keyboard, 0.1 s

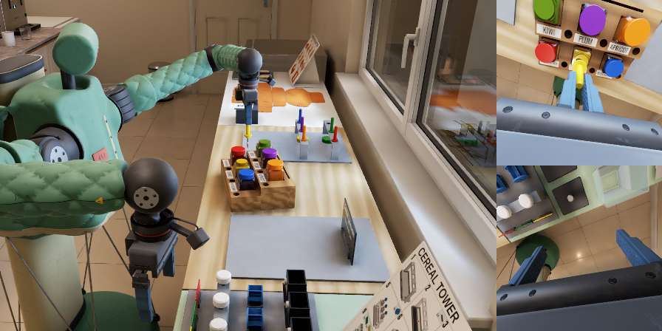R -148 569 685, 0 100 0, -17 0 -99, 110. L 10 597 1631, 0 100 1, 16 1 -99, 11. Base. Camera 860, 1 43 90, 100 -2 0

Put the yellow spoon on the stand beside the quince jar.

L> a14 f15 s19 x11
